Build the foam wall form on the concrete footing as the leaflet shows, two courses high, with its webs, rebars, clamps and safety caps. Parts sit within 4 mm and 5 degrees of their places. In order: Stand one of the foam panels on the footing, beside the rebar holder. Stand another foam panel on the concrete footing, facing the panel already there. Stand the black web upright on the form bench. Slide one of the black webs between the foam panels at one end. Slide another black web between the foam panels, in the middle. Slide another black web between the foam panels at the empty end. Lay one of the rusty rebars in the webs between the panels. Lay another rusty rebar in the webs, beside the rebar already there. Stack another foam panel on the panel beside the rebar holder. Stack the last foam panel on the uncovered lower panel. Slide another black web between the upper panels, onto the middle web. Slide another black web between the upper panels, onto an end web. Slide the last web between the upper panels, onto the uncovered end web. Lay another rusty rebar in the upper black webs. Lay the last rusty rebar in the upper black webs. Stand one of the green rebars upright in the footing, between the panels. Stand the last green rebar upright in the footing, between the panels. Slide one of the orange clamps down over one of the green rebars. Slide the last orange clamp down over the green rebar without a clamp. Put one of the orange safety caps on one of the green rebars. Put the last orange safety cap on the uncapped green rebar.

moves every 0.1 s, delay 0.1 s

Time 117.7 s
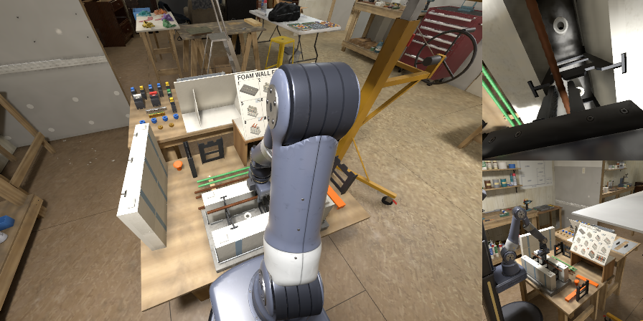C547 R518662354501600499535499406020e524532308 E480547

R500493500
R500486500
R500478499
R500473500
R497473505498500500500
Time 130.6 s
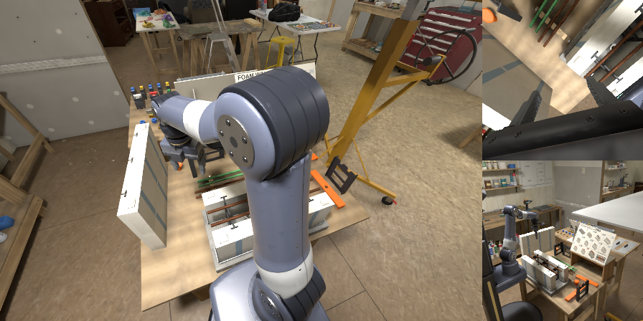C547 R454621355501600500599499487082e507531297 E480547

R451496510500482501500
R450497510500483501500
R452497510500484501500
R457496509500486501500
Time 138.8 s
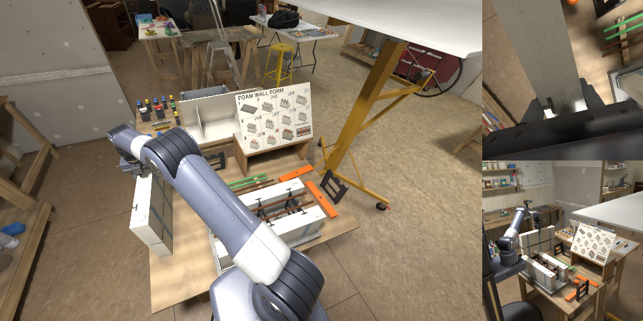C547 R404658374501600500597499526056e467571324 E480547

R501487500
R501493499
hold
hold
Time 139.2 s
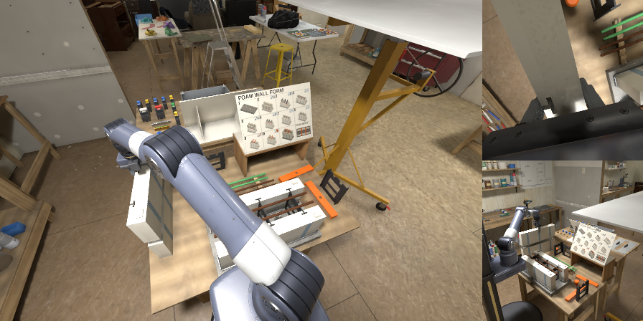C547 R404655374500600500597499526057e467570323 E480547

hold
R503495499500499501500
R507490499500497501500
R518486499500494500500
R529485498500491500500
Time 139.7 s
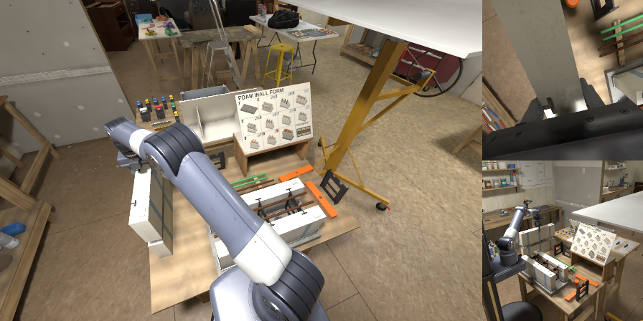C547 R407652373500600500595500531057e470566322 E480547

R539485497500487500500
R546486497500484500500
R548488497500483499500
R547490497499482499500
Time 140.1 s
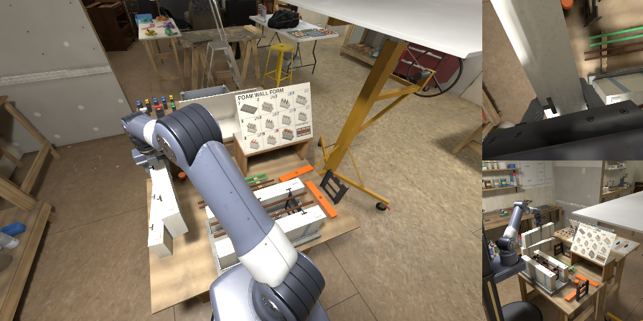C547 R426646373500600501585500552057e482552319 E480547

R544492497499482500500
R543493497500482500500
R542493497500483499500
R541494497500483499500
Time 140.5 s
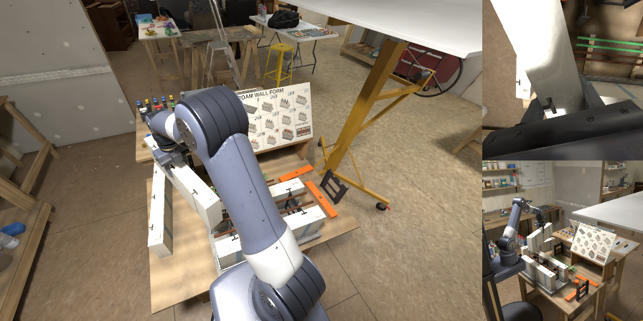C547 R444644372500600500568500573057e493544315 E480547

R541495497500482500500
R541495497500482500500
R539494497500482499500
R540495497500482499500
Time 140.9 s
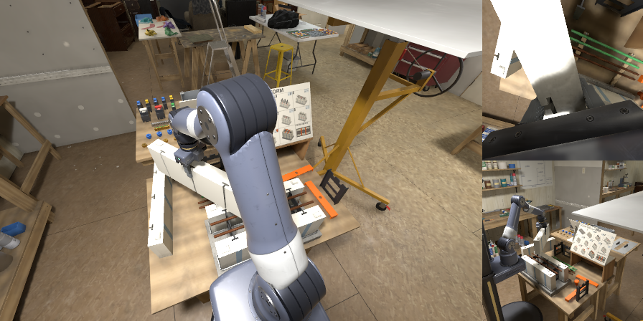C547 R462642371500600500545500589057e503538312 E480547

R540496497500482500500
R540496497500482500500
R540496498500482499500
R542497497500482499500
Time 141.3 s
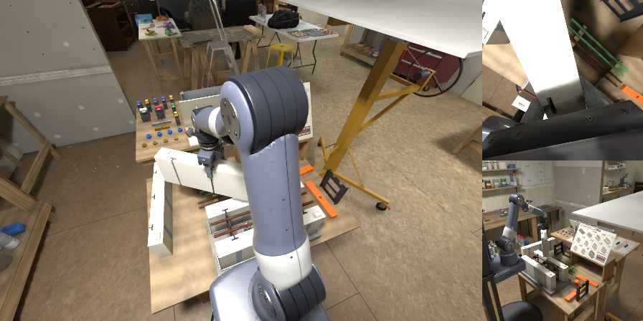C547 R479640370500600500518500598057e511534308 E480547

R542498497500483500500
R544498497500482500500
R546499497500482499500
R547501497500483499500
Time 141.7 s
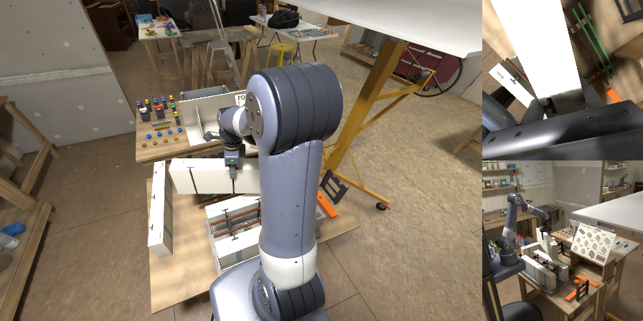C547 R498640369500600500491500600057e519531304 E480547

R547504497500483499500
R544507497500485499500
R533511498500489500500
R521514498500492500500
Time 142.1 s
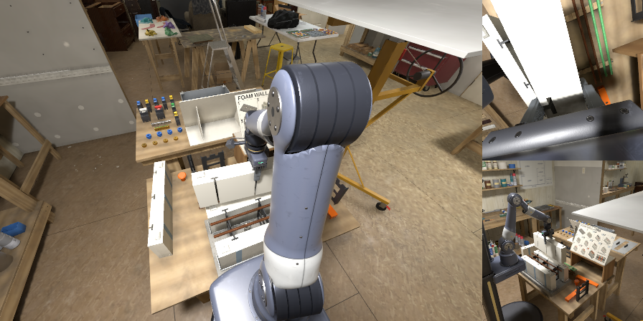C547 R516643368499600499469500595057e524531304 E480547

R510513500500495499500
R503510500
R501506499
hold
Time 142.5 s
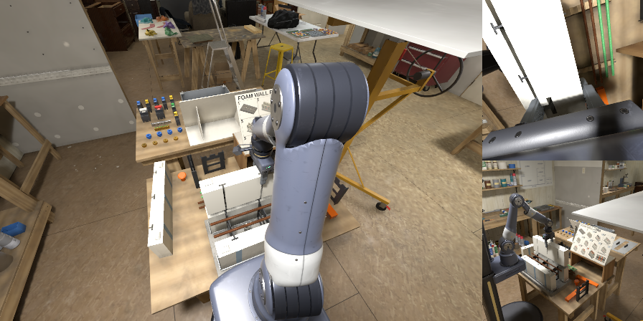C547 R519648368500600499465501594057e525532306 E480547

R500499500
hold
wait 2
R500500500
hold
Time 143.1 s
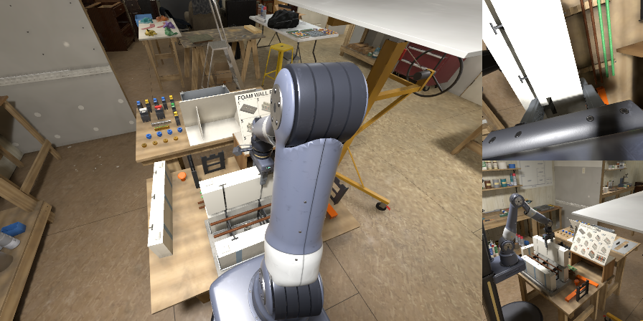C547 R519648368500600499465501594057e525532307 E480547

R500500499
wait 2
R500499500
R500501500
R499504500
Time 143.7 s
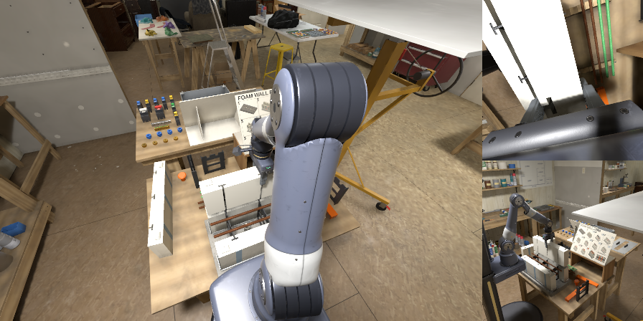C547 R519648368500600499465501594057e525532307 E480547

R498507500
R499507500
R500505500
hold
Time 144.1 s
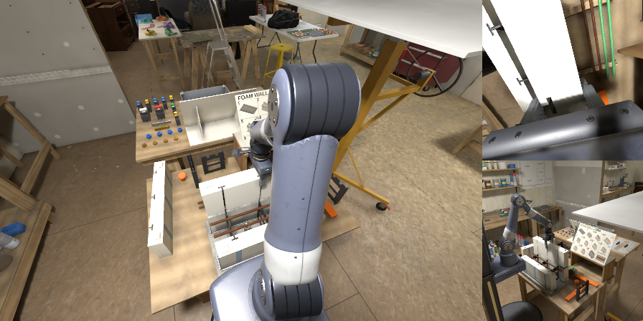C547 R518651369500600499465501594057e524533309 E480547

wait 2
R500500500
R500501500
R500502499
R500503499
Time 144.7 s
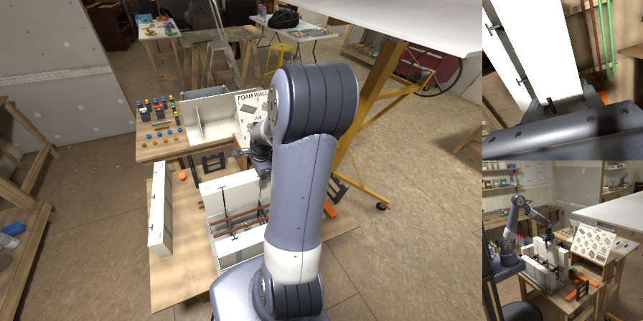C547 R518652369500600499465501594057e524533310 E480547

R501504499
R501505500
R500505500
R500505500
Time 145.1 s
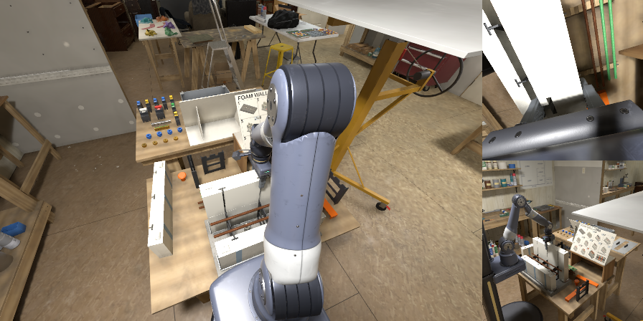C547 R518654369500600499464501593057e524534311 E480547

R500505499500500500500
R500505499
hold
hold
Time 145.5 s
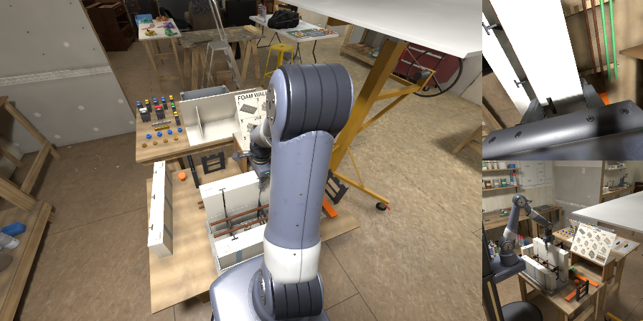C547 R518655369500600499464501593057e524534312 E480547

hold
R500499500
hold
hold
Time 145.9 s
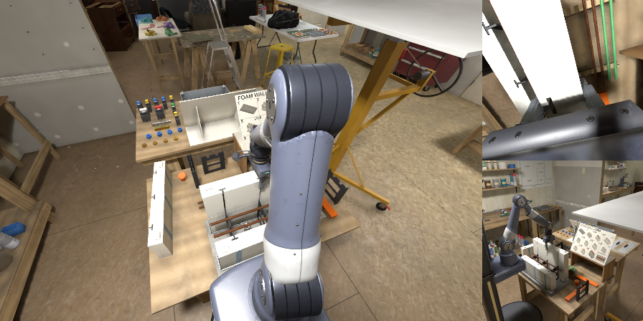C547 R518655369500600499464501593057e524534312 E480547

hold
R500501499500500500523
hold
R500502499
hold
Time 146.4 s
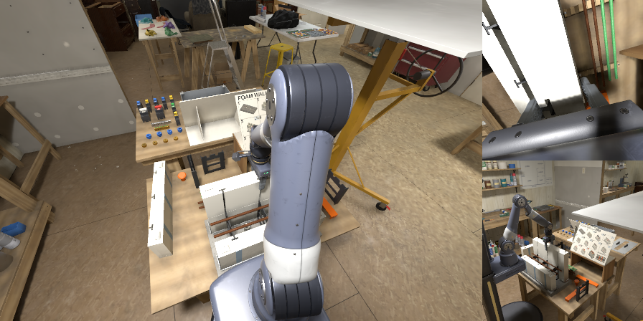C547 R518655368500600499464501593073e524534312 E480547

R501501500
R501500500
hold
hold
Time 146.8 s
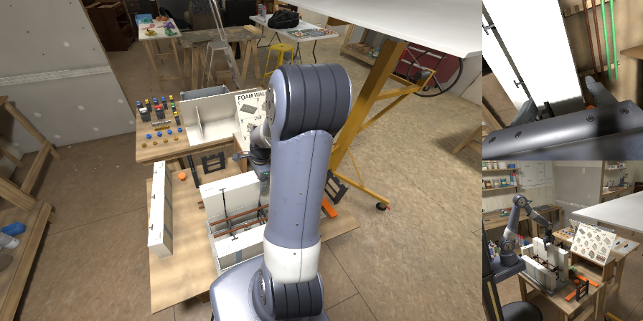C547 R518656368500600499464501593080e524534312 E480547

R500493499
R500486499
R500476499
R500468500500501500503
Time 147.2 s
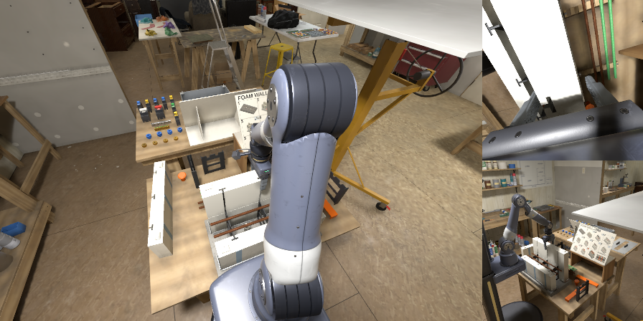C547 R518652368500600499464501593080e524533310 E480547

R496464500500504500500
R490465500499507500500
R479471501499510500500
R468478502500512500500
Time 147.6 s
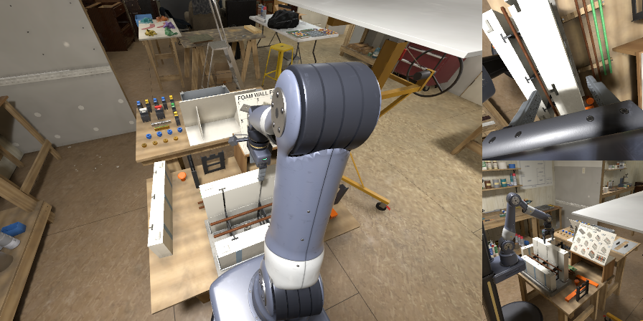C547 R513635369500600498474502597083e524530300 E480547

R456487503500514500500
R449495503500516501500
R447502504500518501500
R447506504500519501500
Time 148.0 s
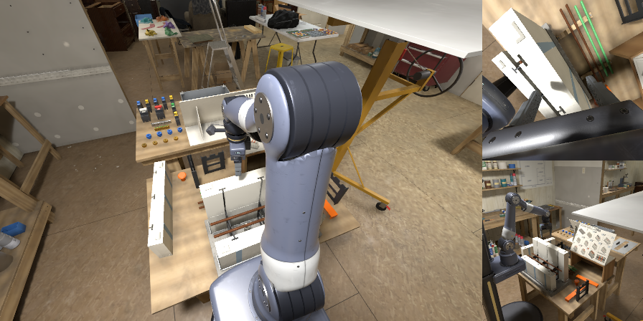C547 R492632370500600499498501600083e517531302 E480547

R449509503500519501500
R451511503501519501500
R453512503501519500500
R453513503500519500500
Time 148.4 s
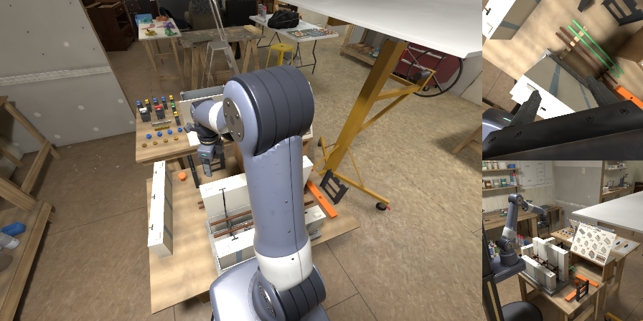C547 R469637371500600499527501596083e507535309 E480547

R455514503500519501500
R455515503500519501500
R456515503500519501500
R457516503501519501500
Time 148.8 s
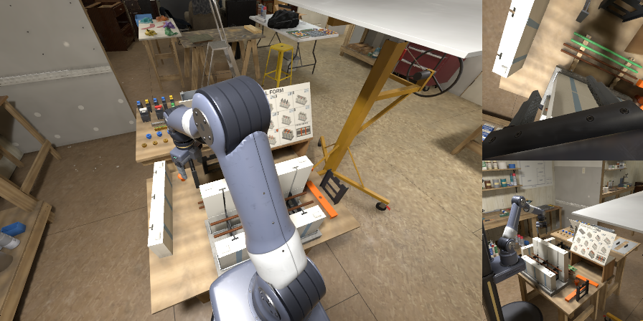C547 R449643372500600499553501585083e495542315 E480547

R456518503501519501500
R456520503500519501500
R456523503500519501500
R457525502500519500500
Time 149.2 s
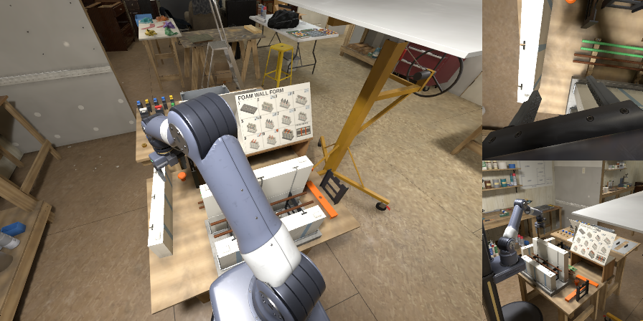C547 R429653374500600500576501565083e482553321 E480547

R458528502501519500500
R460533503501518501500
R465538502500517501500
R471541502500516501500
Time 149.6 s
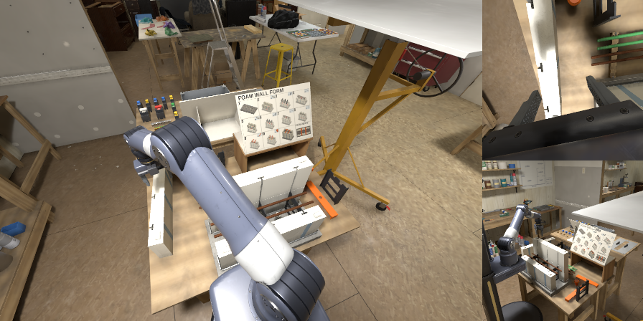C547 R413665374500600500589500545083e472565324 E480547

R480539501501513501500
R489535500501510501500
R496525500500507501500
R499515501500504500500
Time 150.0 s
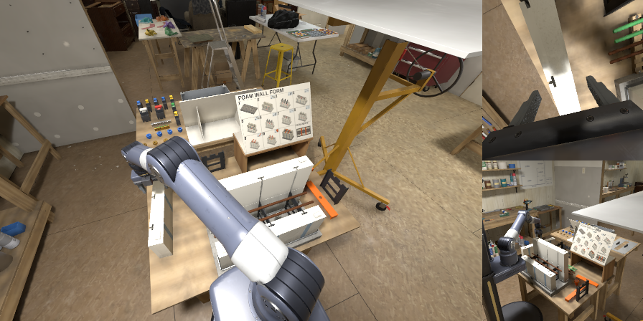C547 R405683375500600500596500526083e463582328 E480547

R501506500
hold
hold
R501499500
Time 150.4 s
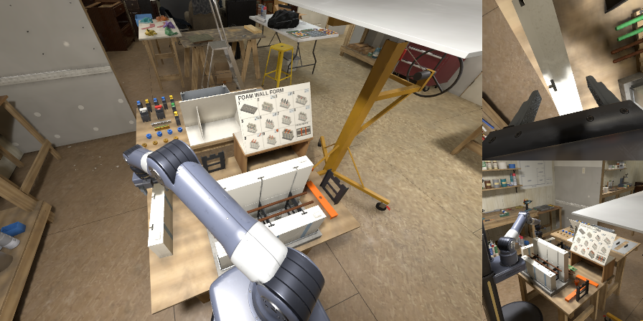C547 R405685375500600500597500525083e462584328 E480547

hold
R501501500
R501503500
R500507499500500501500
R500511497
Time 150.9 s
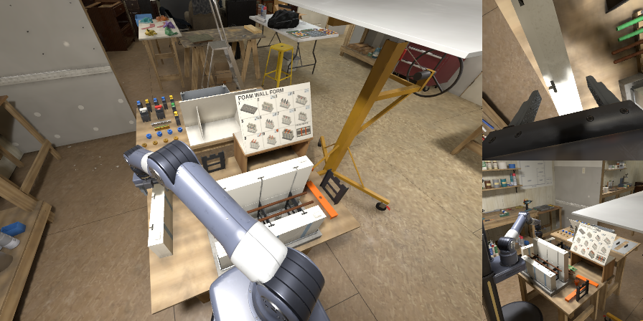C547 R405687375500600500597500525083e462585328 E480547

R499516496
R499519497
R499520498
R501520498
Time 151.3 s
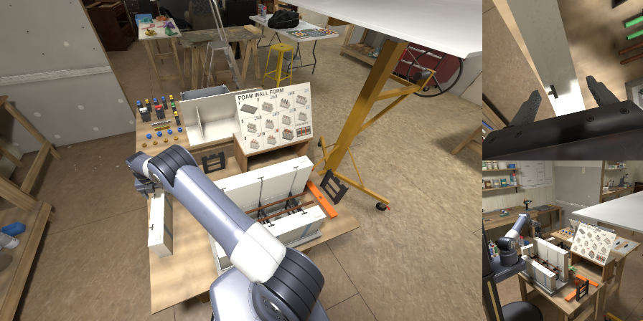C547 R404695374500600500597500525083e460590329 E480547

R501517499
R501513500
R501507500
R501503499500500500468
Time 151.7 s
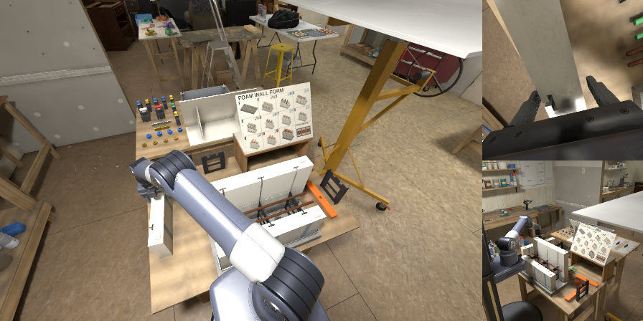C547 R404701374500600500597500525083e459595330 E480547

R501501499
R501501499
R501500500
hold
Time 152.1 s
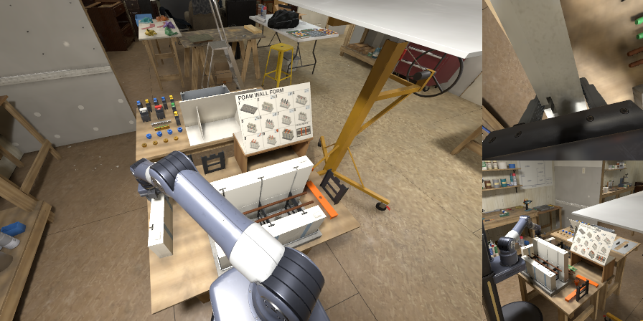C547 R404702374500600500597500525056e459595330 E480547

hold
hold
hold
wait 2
R502498499
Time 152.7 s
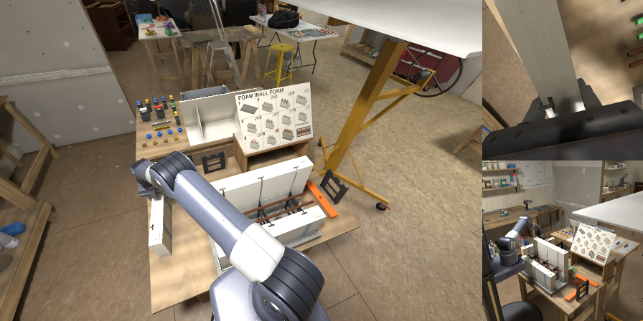C547 R404702374500600500597500525052e459595330 E480547

hold
hold
hold
R501492500
R501483500
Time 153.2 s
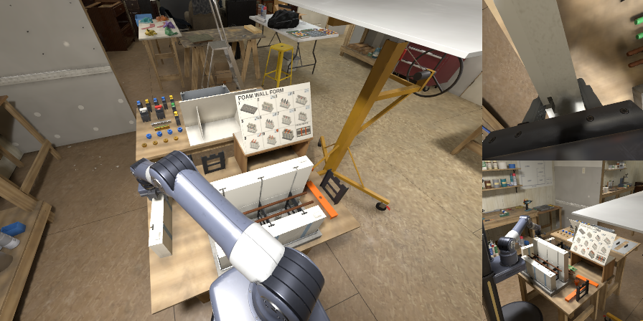C547 R404702373500600500597500525052e459594330 E480547

R501474499500501500500
R502466499500503500500
R503456499500505500500
R505449498500507500500
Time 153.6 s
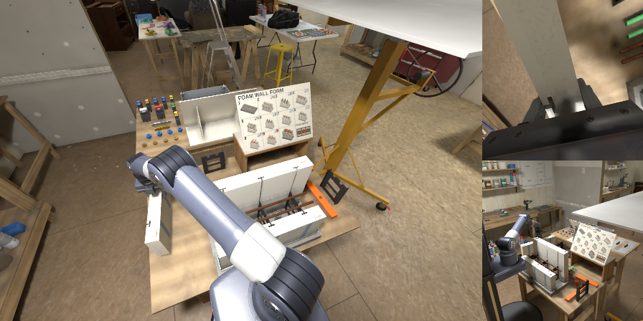C547 R405689373500600500598500522052e462584328 E480547

R508446497500508500500
R510445497500509500500
R513446496500510500500
R516447494500510500500
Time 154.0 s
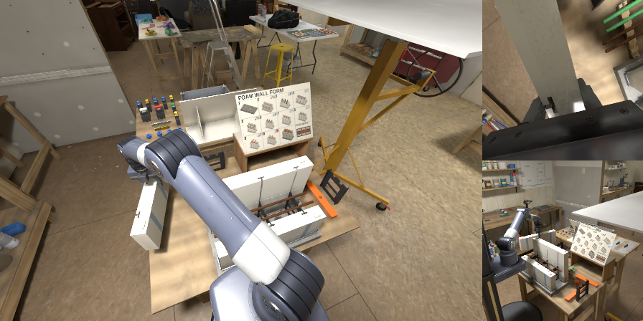C547 R408666372500600500600500509052e469568323 E480547

R520448493500510500500
R523449493500510500500
R526451491499510500500
R529452489499511500500
